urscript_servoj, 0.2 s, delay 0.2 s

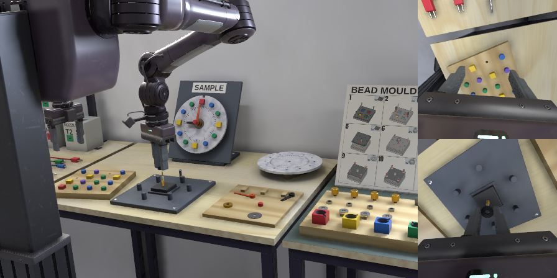R joints 80 18 -112 100 -67 -14 14, 375 -35 93, 0 0 -100, 39 92 0, 22. L joints 95 67 -123 115 -63 -10 30, 376 306 130, 0 0 -100, 97 -26 0, 80. Torso joints 886. Base. Camera -831 -866 571, 84 47 -27, 47 -88 -7
servoj([1.3973, 0.3103, -1.9516, 1.7442, -1.1694, -0.2357, 0.2505]) # right
rq_move(204) # right
servoj([1.6539, 1.1739, -2.1495, 2.0057, -1.0930, -0.1759, 0.5167]) # left
rq_move(70) # left
set_torso([0.886])
set_base([0.000, 0.000, 0.0000])

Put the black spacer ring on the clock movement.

servoj([1.3658, 0.2944, -1.9731, 1.7004, -1.1369, -0.2603, 0.2234]) # right
rq_move(255) # right
set_base([0.000, 0.000, -0.0002])
